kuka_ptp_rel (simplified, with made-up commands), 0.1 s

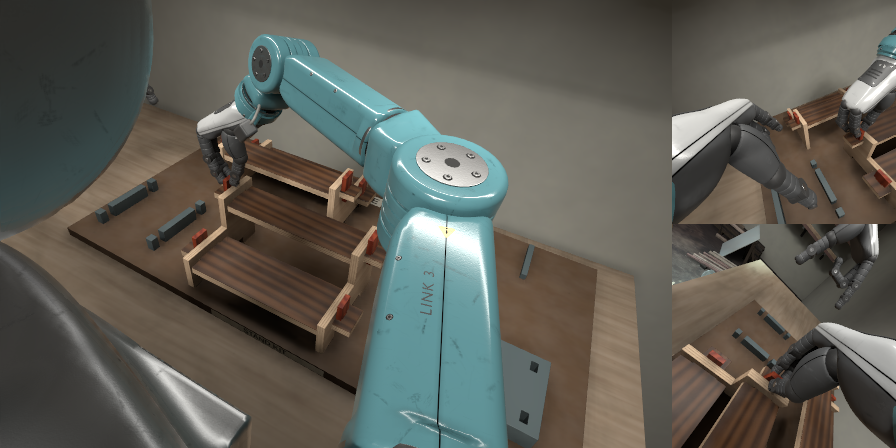R joints 101 -9 -87 59 106 -60 -26, 484 179 156, 2 -2 -100, 1 100 -2, 4, tips 15 35 124, 21 54 126, 4 54 126. L joints 129 90 -103 118 100 -62 39, 447 340 237, 0 -46 -89, -100 -2 1, 67, tips 15 9 124, 15 -102 125, 6 -43 74. Torso joints 296. Camera 67 -211 547, 69 32 -65, 48 -87 8

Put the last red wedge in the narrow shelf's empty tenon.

R: GRIP(6.6)
R: SET_index({index_x 0.2, index_y 1.4, index_z 0.2})
R: SET_middle({middle_x 0.2, middle_y 1.3, middle_z 0.3})
